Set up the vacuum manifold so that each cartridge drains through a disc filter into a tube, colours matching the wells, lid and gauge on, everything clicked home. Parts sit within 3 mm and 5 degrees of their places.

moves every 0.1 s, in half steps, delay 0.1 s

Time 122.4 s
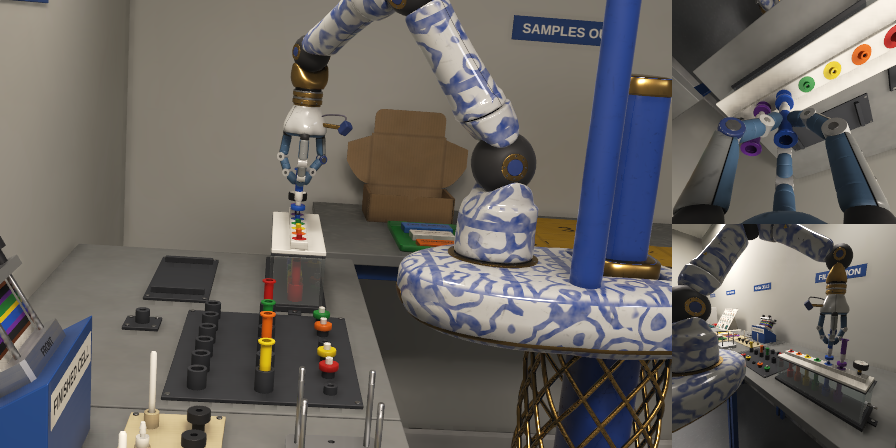C512 R487572704497600500416498446008t500490644i511507645m489507645e531477643

R500516500
R501516498
R500522500
R500526500
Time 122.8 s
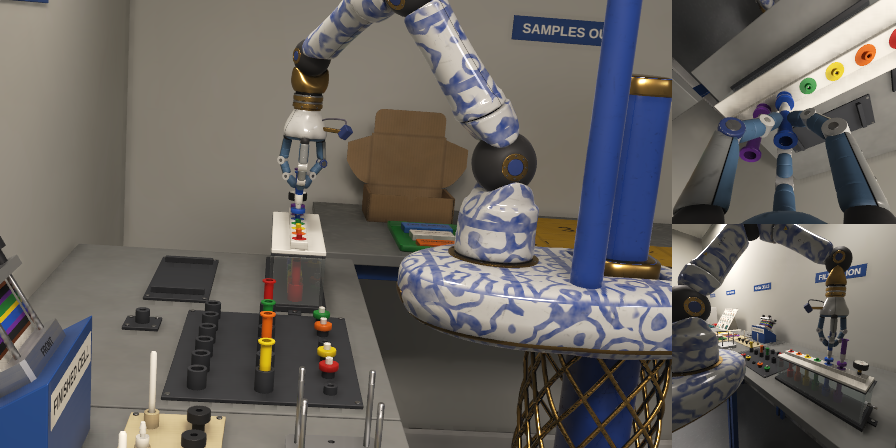C512 R488573705497600500416498446008t500490644i511507645m489507645e530478644

R498528499
R499528497
hold
hold
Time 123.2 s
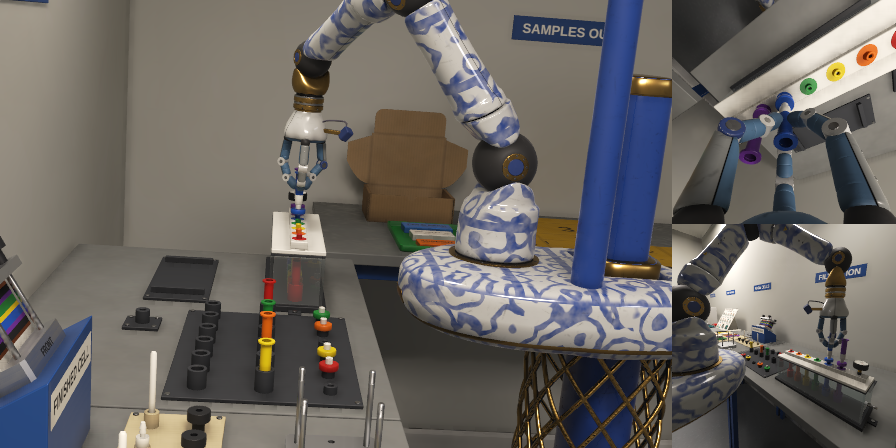C512 R488574705496600501416497446008t500490644i511507644m489507645e530478644

R498510499t500526482i467481471m533480471
R498496499t500509495i487492493m513492493e498504495
R498496499t500499500i499500500m501500500
Ri500501500m499501500
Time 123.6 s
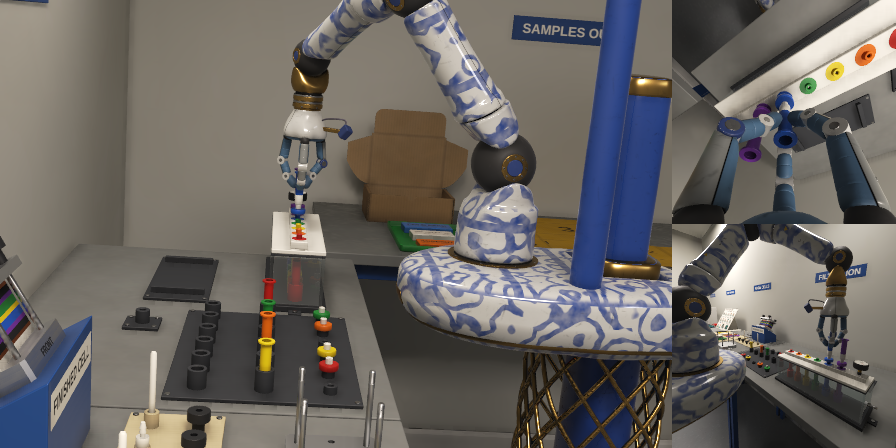C512 R487573705497600500416498446011t500488645i512507646m488507646e530478643

Rt500499499i500501499
Rt500499499i501501499m499501499
Rt500495500i504502500m496503500
Rt500491501i507504500m493504500
Ri506503501m494503501
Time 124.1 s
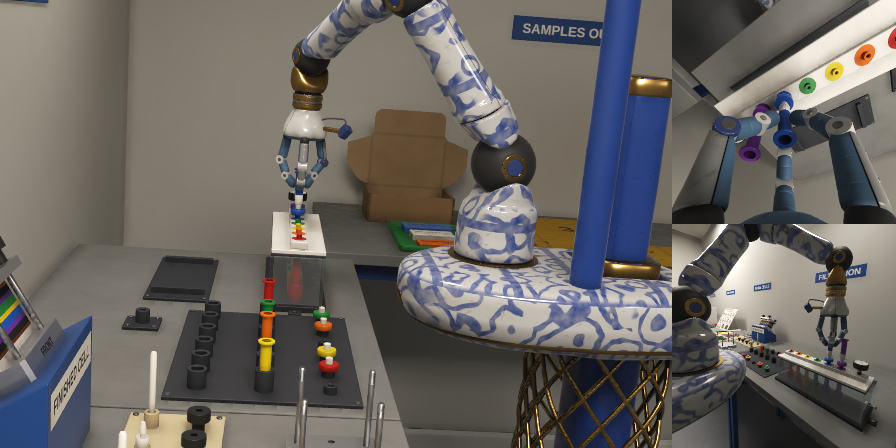C512 R487573704497600500416498446018t500484645i515509645m485510645e530478643

Rt500495501
Rt500498501
hold
hold
R500480500t500497500i503502500m497501500
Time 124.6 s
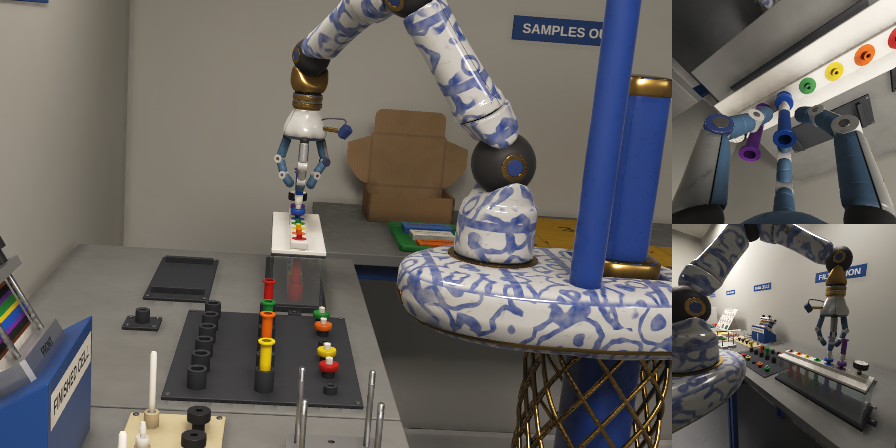C512 R487573704497600500416498446030t500477646i520511646m481512646e530478643

R501460498
R501448492500498500500
R499448482501496498500
R496470453499492497500
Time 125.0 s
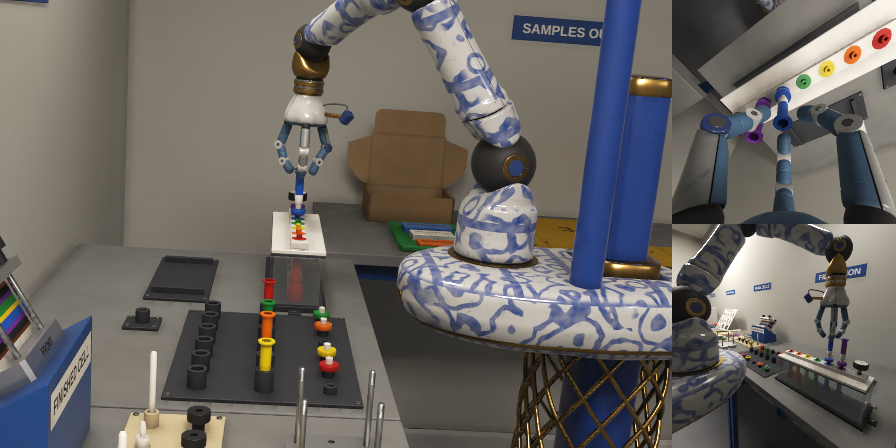C512 R488563703497600501417498444036t500474646i522513646m478513646e535475641

R493498423499488497500e532484466
R493520404499486497500e531486461
R493532397501486498500e531490463
R493536397500486500500e529492467
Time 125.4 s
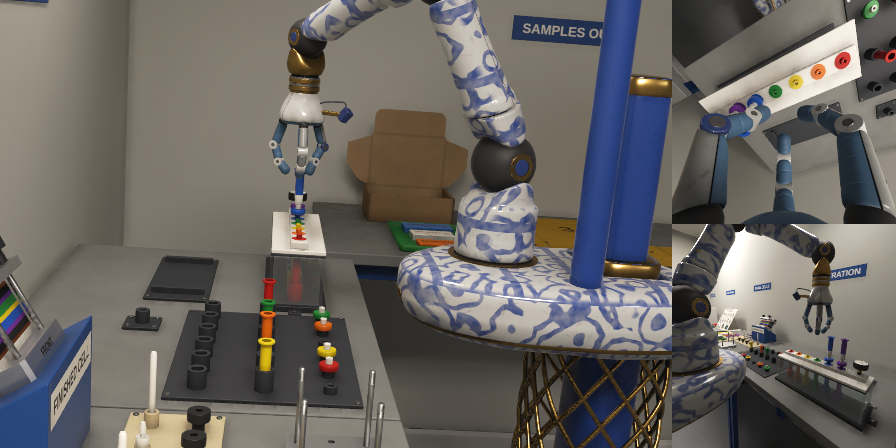C512 R486567681499600501423500436036t500474646i522513646m478513646e542472634

R494536396498486499500
R492534395499486497500
R491536397499486497500
R493536397498486499500
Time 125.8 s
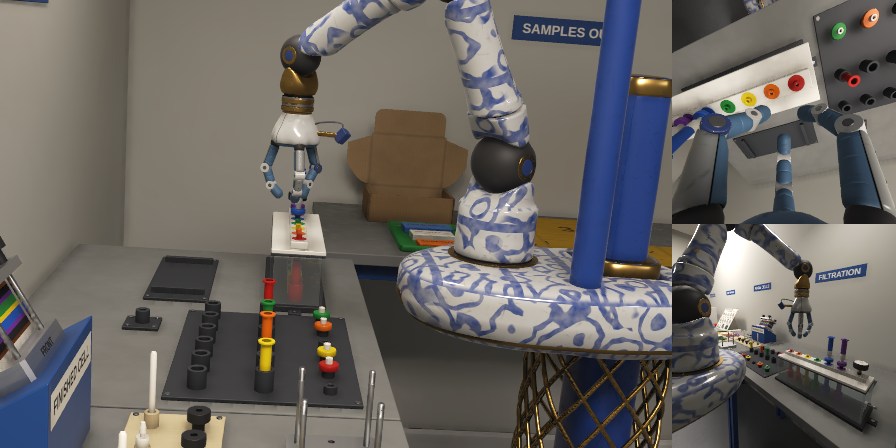C512 R485575658500600500430501428036t500474646i522513646m478513646e546471627

R494536396500484500500e507508464
R494536396500484500500e503510458
R494536396497486501500e500514459
R493536397497486501500
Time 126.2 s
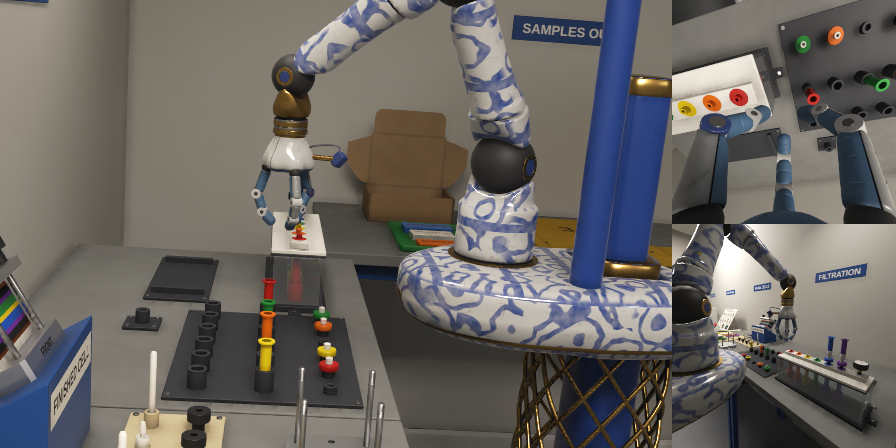C512 R484582639500600501438501422036t500474646i522513646m478513646e547473619

R493536397498486499500
R491536397498486499500
R493536397499486502500
R492540399499486502500e493528449
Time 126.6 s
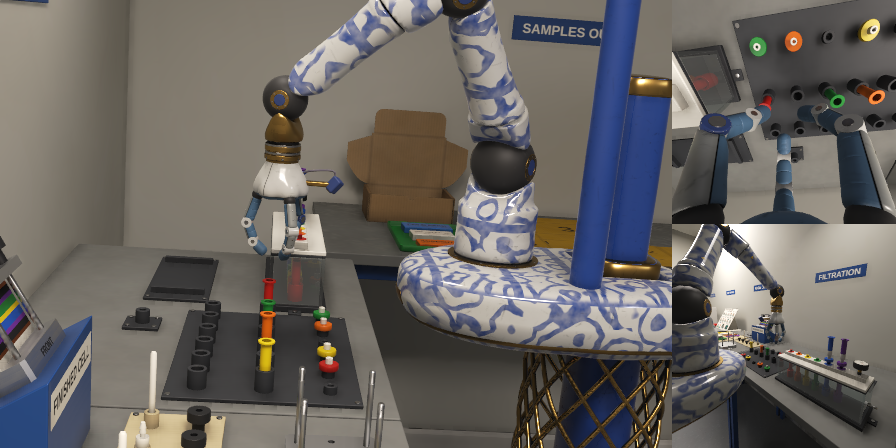C512 R482591614500600501447501415036t500474646i522513646m478513646e546478609

R495546404497486501500e489534450
R495556429498488499500e480536459
R498564458498490499500e474534469
R499560482
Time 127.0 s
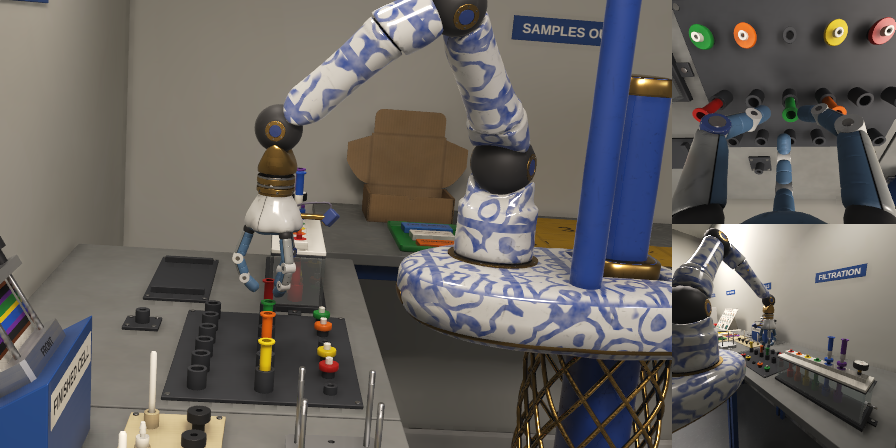C512 R482601601501600501454501411036t500474646i522513646m478513646e542486600

R498548495
R499530502
R499514502
hold
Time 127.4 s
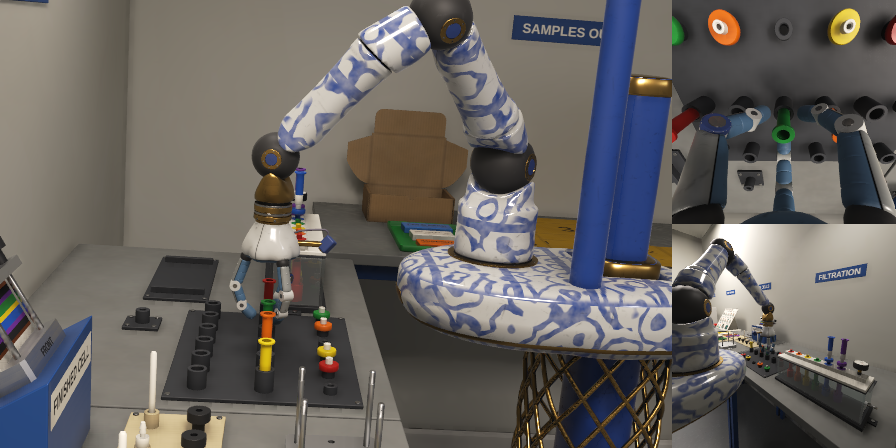C512 R481609600501600500455500411036t500474646i522513646m478513646e538489598

R500502500
hold
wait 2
Rt500505500i496498500m504498500
Rt500511500i492495500m509495500
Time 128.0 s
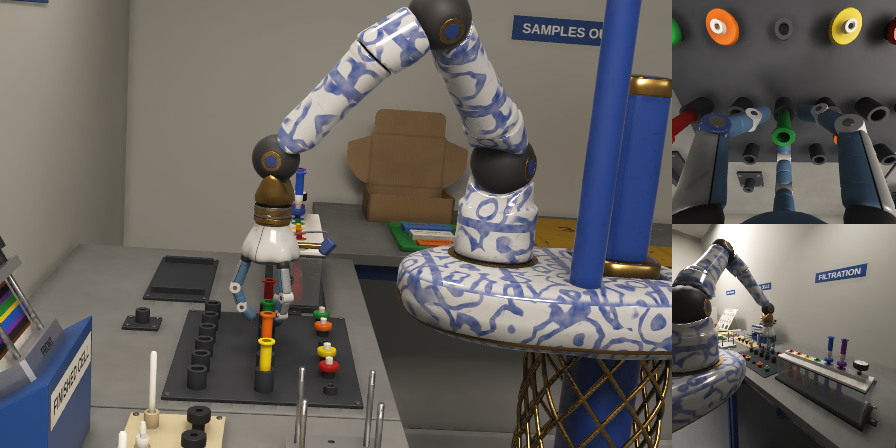C512 R481609600500600500455500411036t500474646i522513646m478513646e538489598

Rt500511500i491494500m509495500
R501500503t500511500i491494500m510494500
Rt500505500i496498500m504498500
R500500500t500503500i496498500m504498500
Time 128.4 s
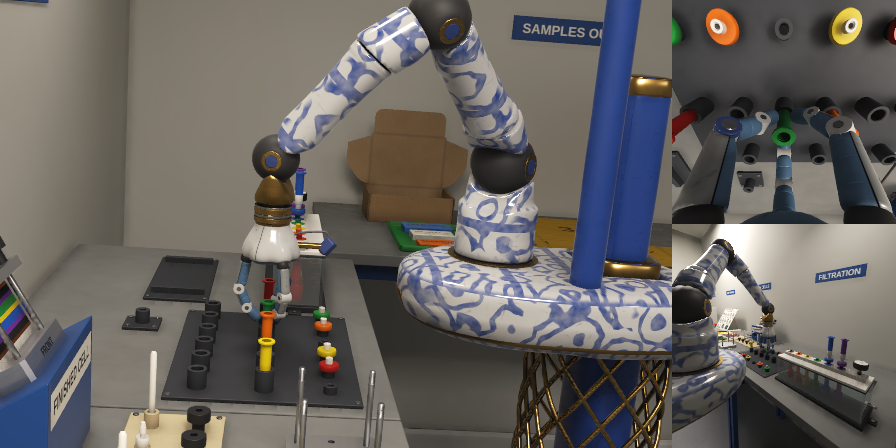C512 R481609600500600500455500411013t500486647i514508647m487507647e538489598

Rt500504498i494497497m506496497
Rt500513492i483490489m517490489
Rt500521487i474485481m526485480
Rt500522486i473485479m527484478
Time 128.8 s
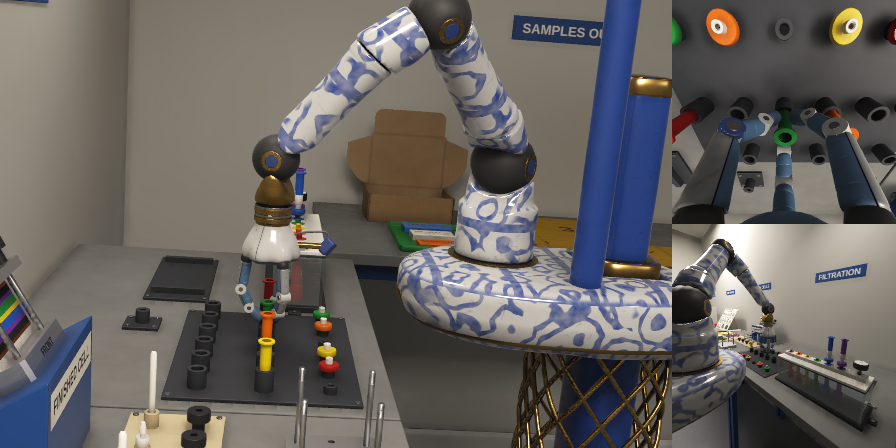C512 R481609600500600500455500411010t500488646i512507646m489507646e538489598

Rt500521487i474485480m526485479
Rm526485480
hold
hold
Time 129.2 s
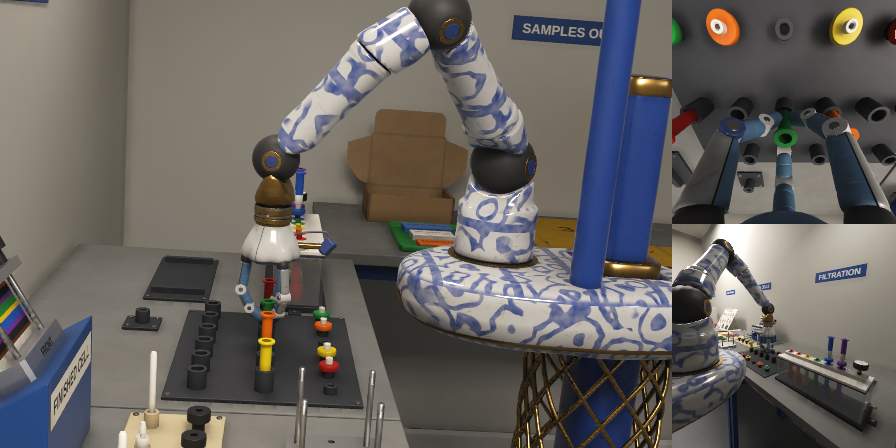C512 R481609600500600500455500411009t500489646i512507645m489506646e538489598

hold
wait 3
R500482500t500529479i465480467m535479467
R500460500t500533474i461477459m539477459
R502440501t500534473i460477458m540477457
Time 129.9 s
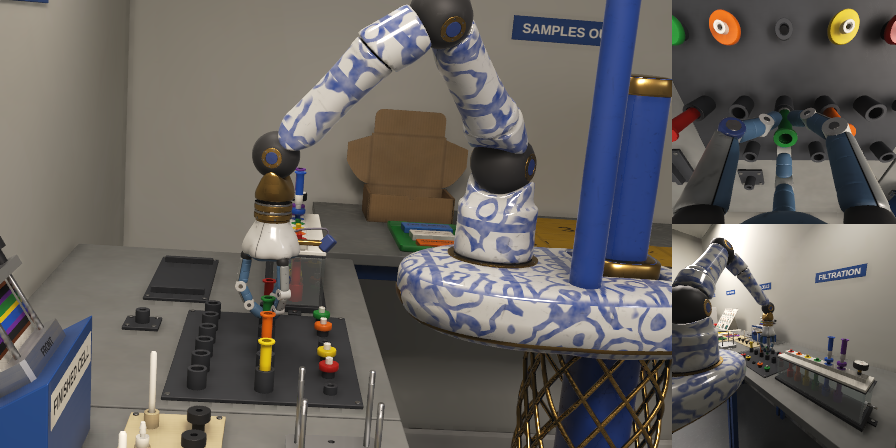C512 R481605600500600500455500411008t500489645i511506645m489506645e540487599

R502430505e537468515
R514440523t500533474
R530458543
R546476567
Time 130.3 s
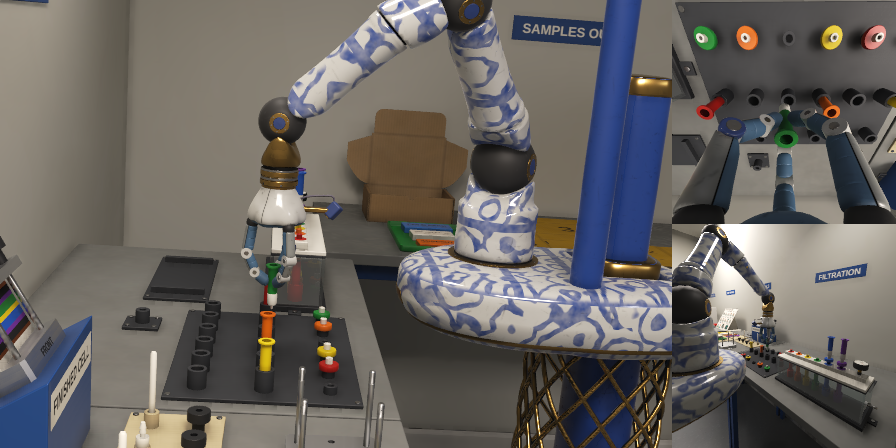C512 R485593605500600500455500411008t500490645i511507645m489507645e547480605

R555490580
R559498586
R559502588
R555512580e516480539
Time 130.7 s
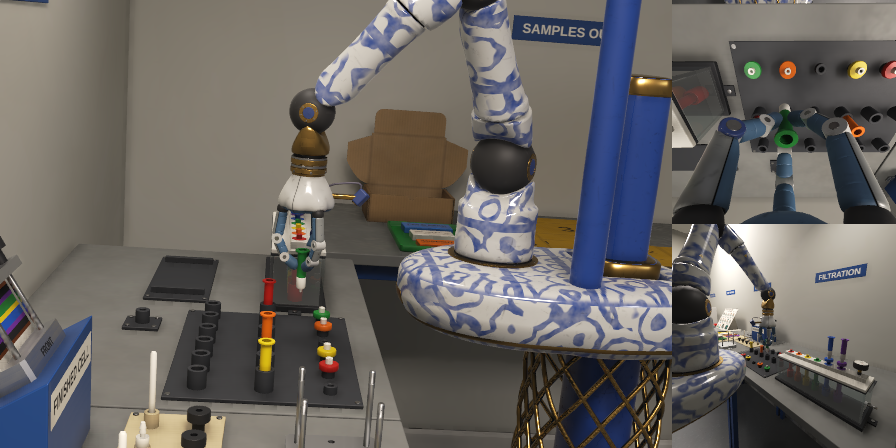C512 R497592623500600499455499411008t500490645i511507645m489507645e553472617

R548524568
R530534543
R513536521
R502526505
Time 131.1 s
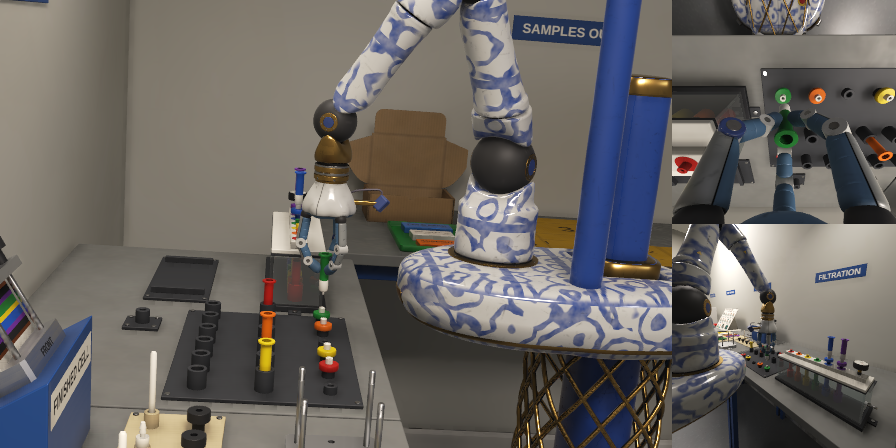C512 R503598633500600500455500411008t500490645i511507645m489507645e551472620

R500514500
hold
R500502500
hold
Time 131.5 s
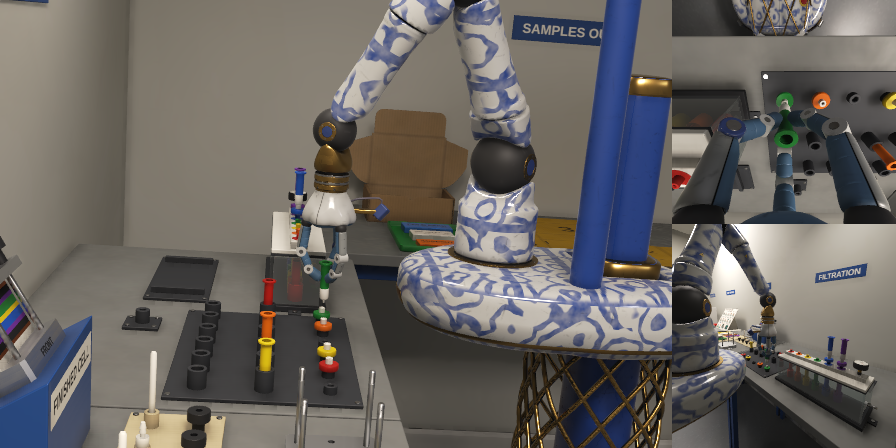C512 R503600633500600500455500411008t500490645i511507645m489507645e549472619

hold
hold
R500502500498500504500
R499502502496500505500
R501506503
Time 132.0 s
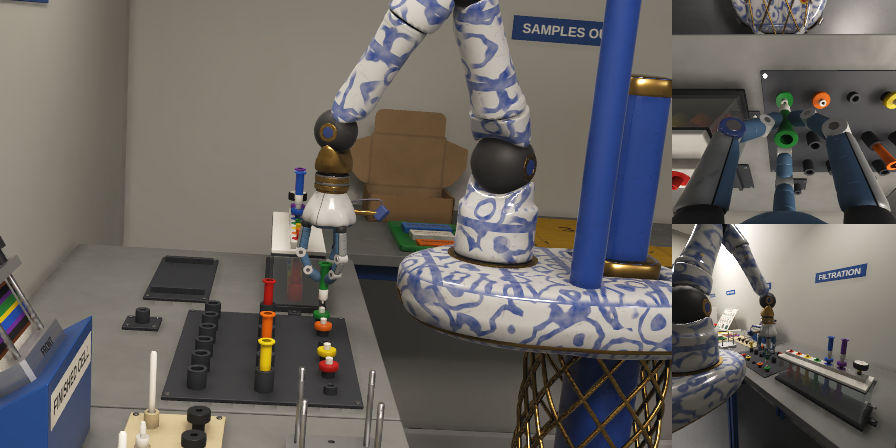C512 R503601633499600499455498411008t500490645i511507645m489507645e549472621

R500510500499500502500
R501512498
R500512500
R499514502
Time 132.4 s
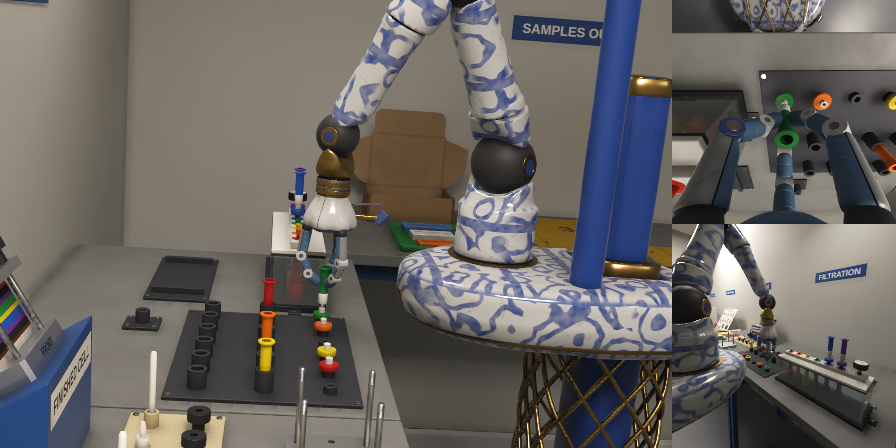C512 R503603633498600498455498411008t500490645i511507645m490507645e547473621

R500518500
R500522500t500532476i460477458m539476457
R500524500t500532474
R500526500
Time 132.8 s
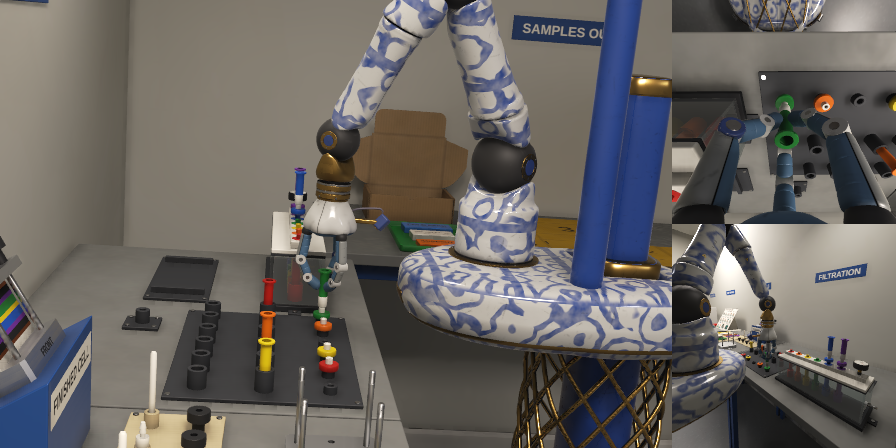C512 R503605633497600498455497411008t500490644i511507645m490507645e545474620

R501526498
hold
Rt500532475i461477460m539476459
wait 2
R501506498
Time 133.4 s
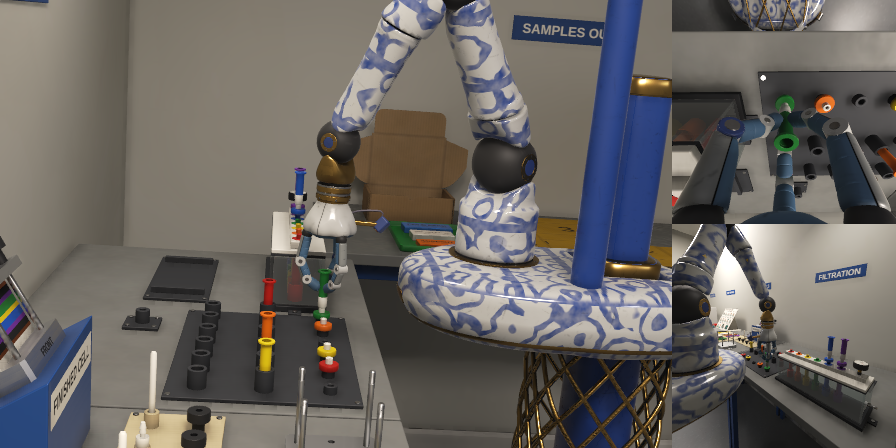C512 R503605633497600498455497411008t500490644i511507644m489507644e545474621

R500484500
R497452501501502498500e544482503
R498418506501506498500e569468520
R496406520501512498500e571466543
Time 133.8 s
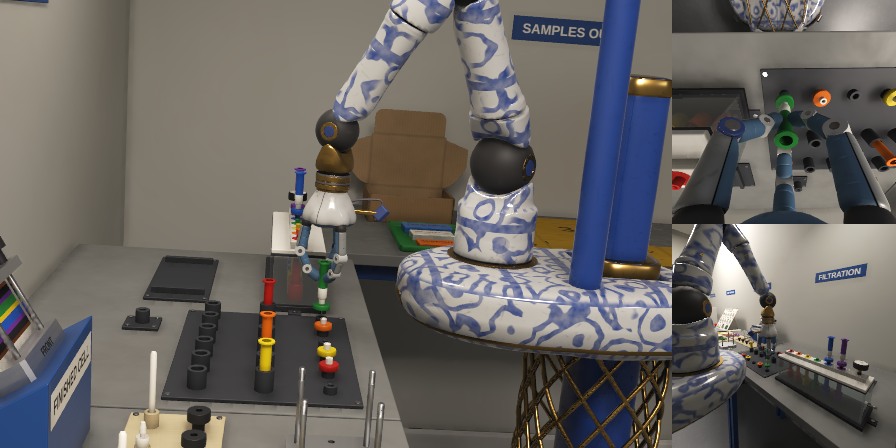C512 R503595633498600498453497412008t500490644i511507644m489507645e554470623

R489408541503516499500e558470559
R483420560503518499500e540478560
R482430573503520499500e524486551
R480440583502520496500e511494535
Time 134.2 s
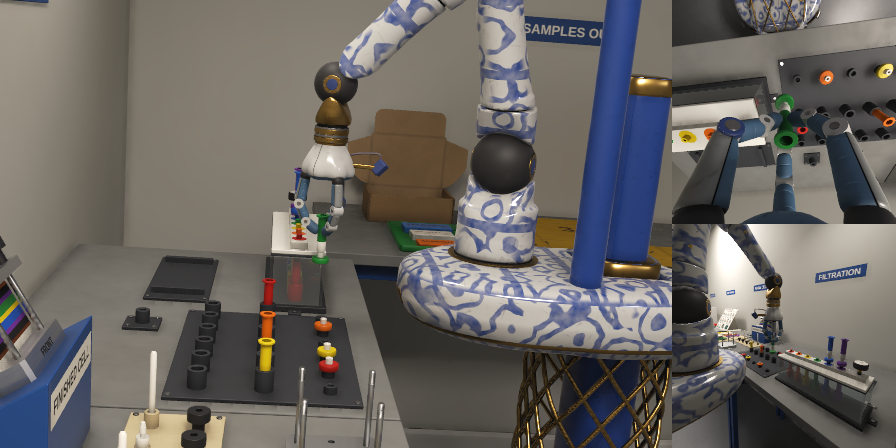C512 R500578645498600499442498418008t500490644i511507644m489507645e564465636

R480446589502520496500e498500514
R479452591503520499500e483504495
R477458590503520499500e468506482
R477464592501520498500e453512478
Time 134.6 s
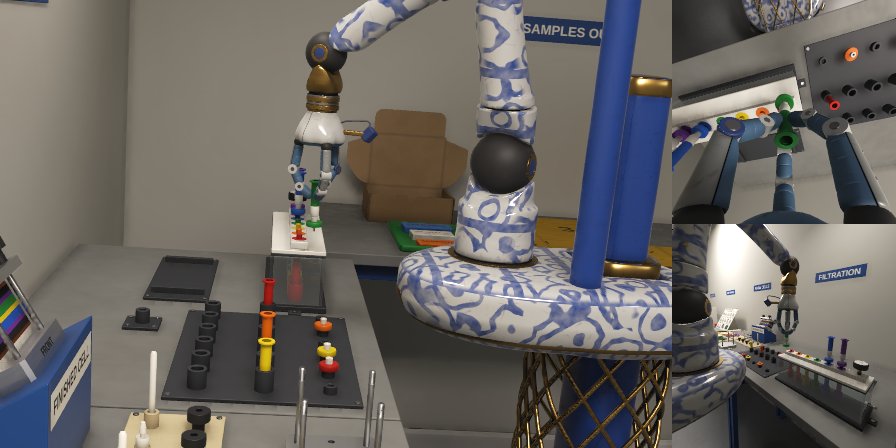C512 R495568664500600499431499428008t500490644i511507644m489507645e561465636

R477468597501520498500e442518482
R477474597502520501500e432522491
R478484595502518501500
R480506583502516501500
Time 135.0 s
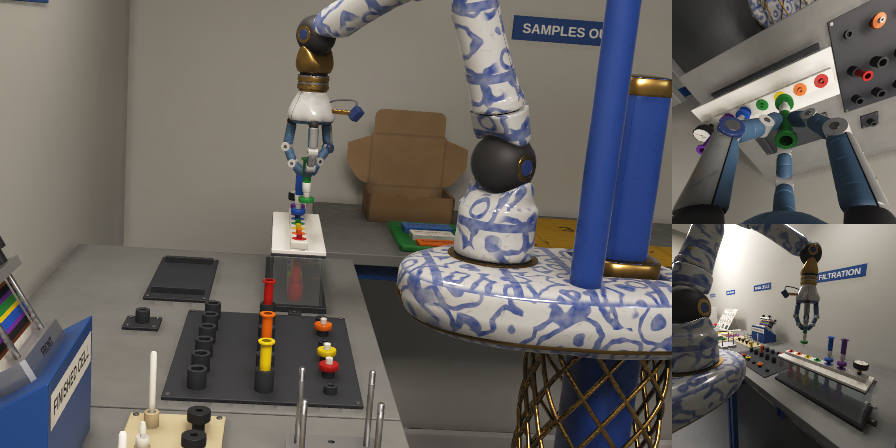C512 R490562684500600500421500438008t500490644i511507644m489507645e546470635

R484526565500514500500
R491536537500510500500
R497538516502508501500
R501526503
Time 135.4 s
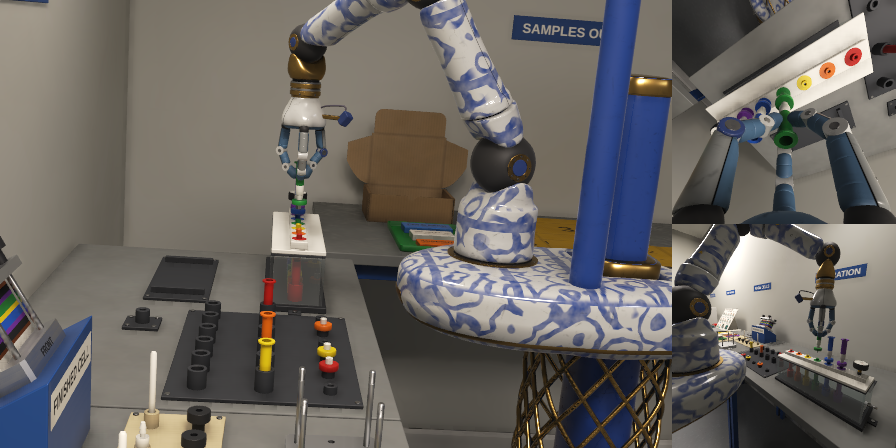C512 R488569694500600499416500445008t500490644i511507644m489507645e536475637

R500512500
R500504500
R500502500
hold
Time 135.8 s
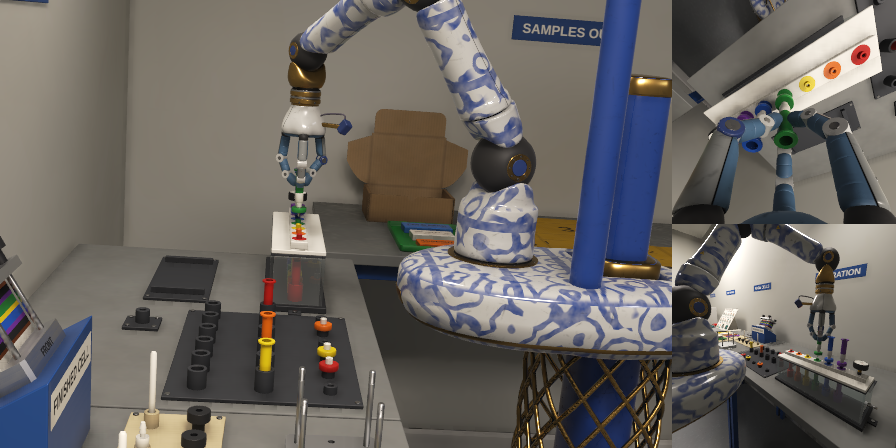C512 R488570694500600500416500446008t500490644i511507644m489507645e535475637

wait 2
R503502499499500502500
R503504499498500506500
R502506501
R502508501
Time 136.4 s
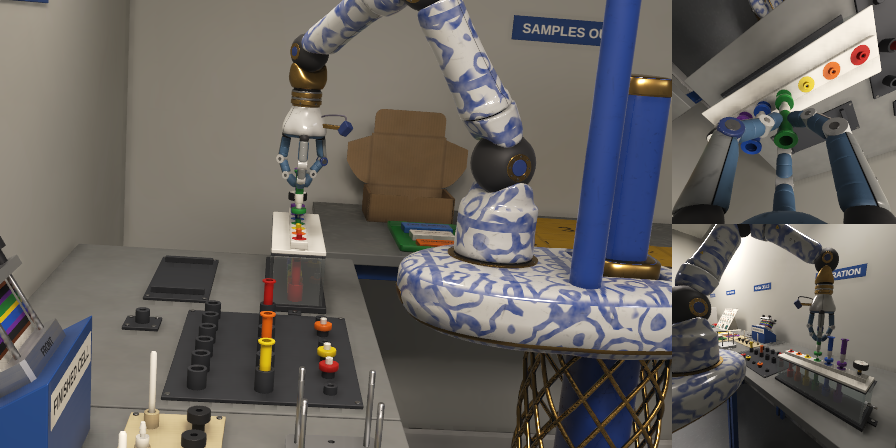C512 R488571694498600499416497446008t500490644i511507644m489507645e536474638

R500512500
R498512499
R500514500
R500516500e489508495
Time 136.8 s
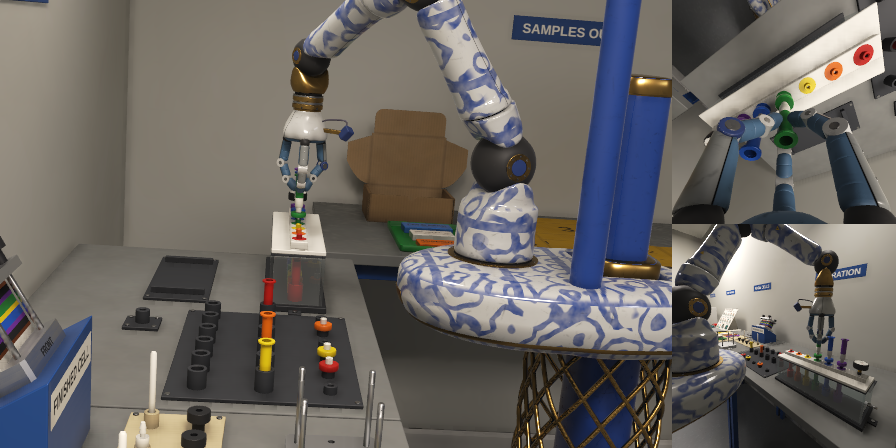C512 R488573694498600499416497446008t500490644i511507644m489507645e535475638

R500520500
R498526499
R498530499
R499532497
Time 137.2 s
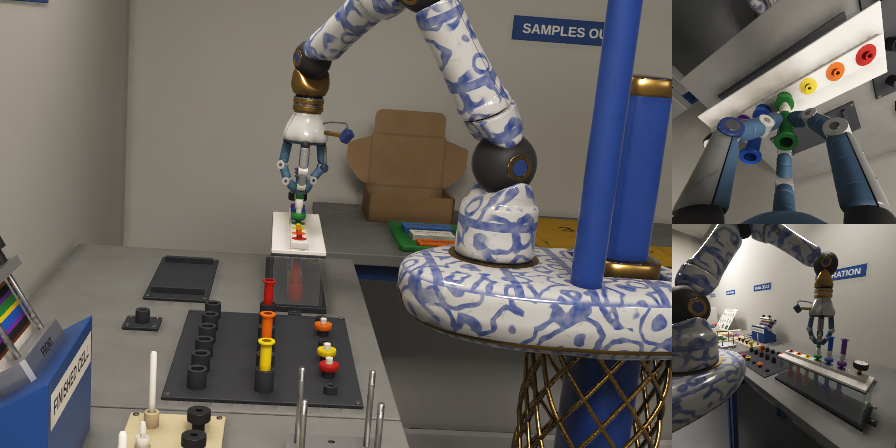C512 R488574694497600499416497446008t500490644i511507644m489507644e534476638

hold
R498532499
hold
hold
R496510498t500525483i468481473m532481472
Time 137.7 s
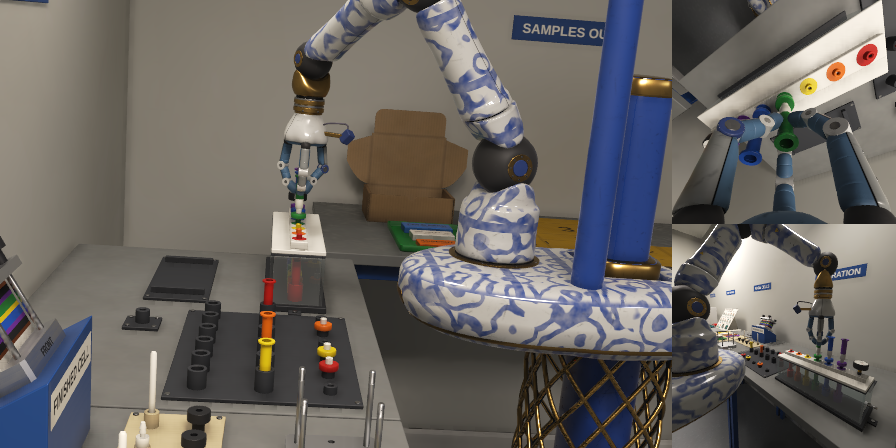C512 R488574694497600499416497446008t500490643i511507644m490507644e534476638

R496494498t500509495i487492493m513492493
R498494499t500500499i499500500m501500500
Rt500500499i500501500m500501500
Rt500500499i500501499m499501499
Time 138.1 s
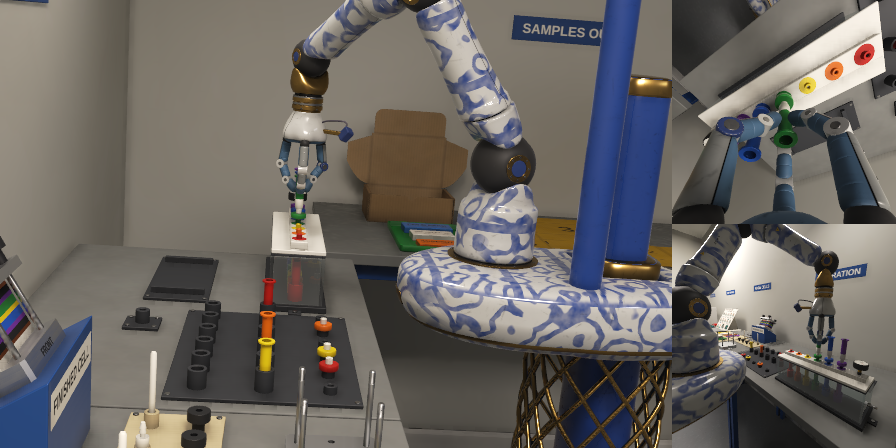C512 R488573694498600499416497446012t500487644i513507645m488507646e535475638

Rt500499499i501501499m499501499
Rt500495500i504503500m495503500
Rt500492502i506504501m493504501
Rt500492502m494503501
Ri503501501
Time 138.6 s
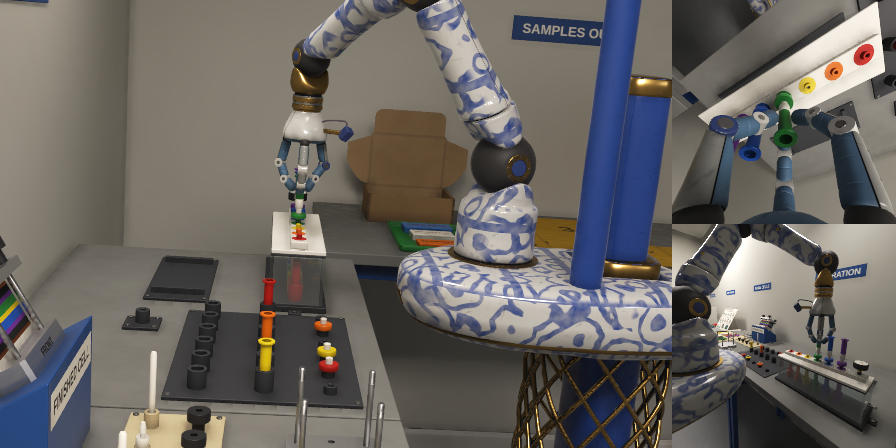C512 R488573694498600499416497446024t500481645i518511645m482511646e535475638

Rt500497501i502500501m498500501
hold
hold
R500480500t500497500i503502500m497502500
R501460498t500497500
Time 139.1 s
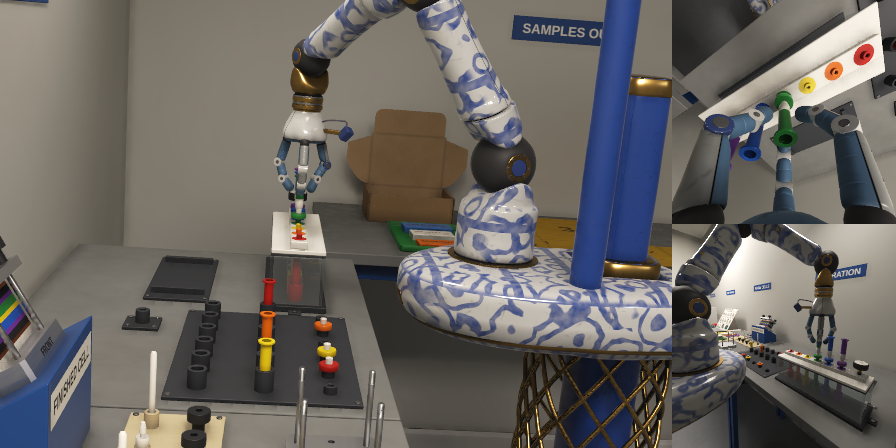C512 R488571694498600499416497446032t500476646i521512647m479512647e536475638

R501448492500498500500
R499448482501496498500e527486487
R497468451501494498500e531486478
R497494420501492498500e539486473
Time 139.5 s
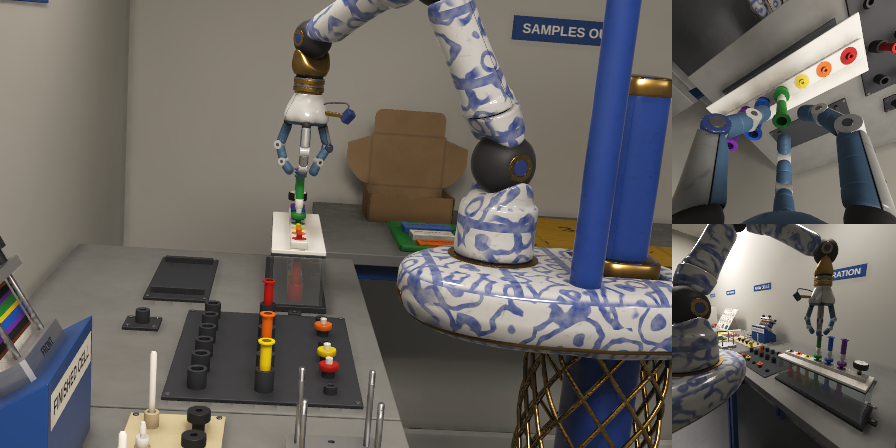C512 R488562691498600499417498444037t500474646i523513646m477513647e543471635

R497512403501490498500
R496522396501488498500
R495526394501488498500
R497526394498490499500e522498473
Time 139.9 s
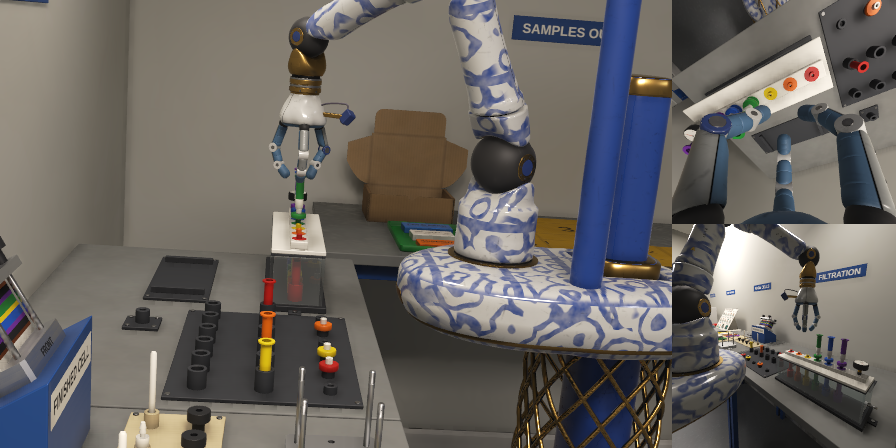C512 R487565670499600500422500438037t500474646i523513646m477513647e551469630

R497526394498490499500
R497528394498488499500
R497528394500488500500
R497526394500490500500
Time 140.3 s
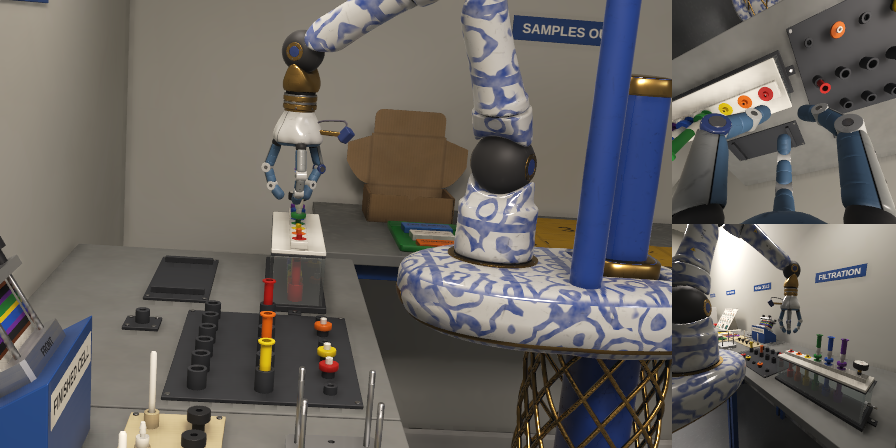C512 R487571647500600500427500432037t500474646i523513646m477513647e554469623

R497526394498490499500e503512458
R497526394498488499500e500516454
R497528394498488499500e500518454
R497528394497488501500e499518456
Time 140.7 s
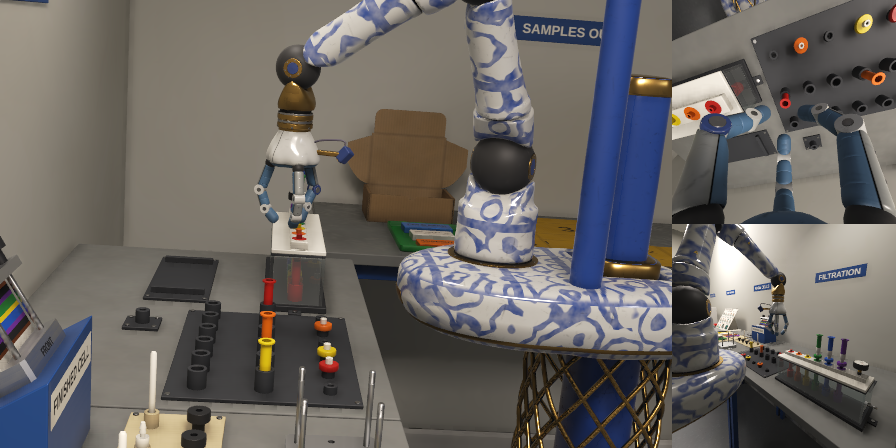C512 R486577624500600501433501426037t500474646i523513646m477513647e554473613

R495526394497488501500e498522454
R497526394499490502500
R497526394500490500500
R497526394498488499500
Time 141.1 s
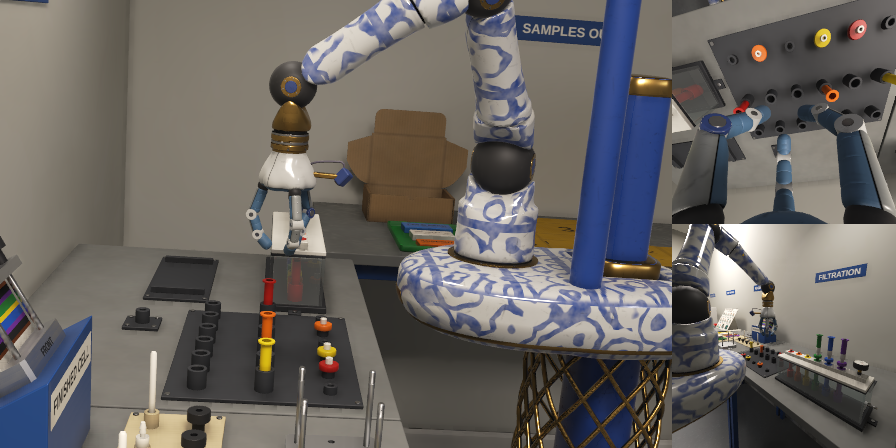C512 R486583601500600501439501421037t500474646i523513646m477513647e554478603

R494528396497488501500e494534452
R496528396497490501500e495538450
R497526394497488501500e494540452
R494528396497488501500e492544453
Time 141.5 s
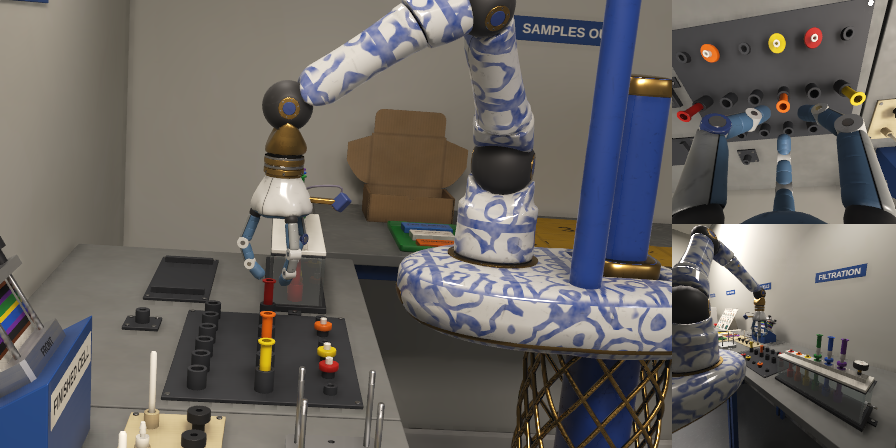C512 R485589578500600501446501416037t500474646i523513646m477513647e553487592

R495532398498490499500
R496538405498490499500
R496550433497490501500
R496562464
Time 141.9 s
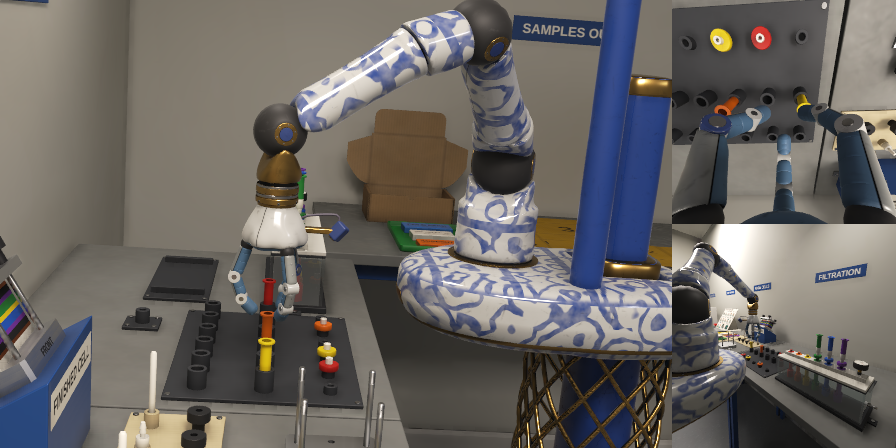C512 R485598556500600501454501411037t500474646i523513646m477514647e550497583

R497558486
R499548497499498502500
R499530502e496516490
R499514502e500510494
